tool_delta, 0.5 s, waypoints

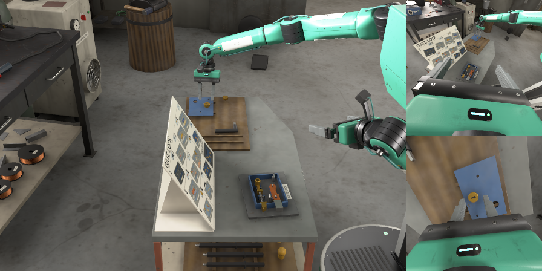R -2 1089 1931, -4 97 -25, -99 0 16, 44. L 326 703 1094, -40 37 84, 91 4 41, 110. Base. Camera 1152, -1 56 83, 100 1 0

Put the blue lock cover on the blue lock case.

R498498527500500499500 L500500500 B500500500
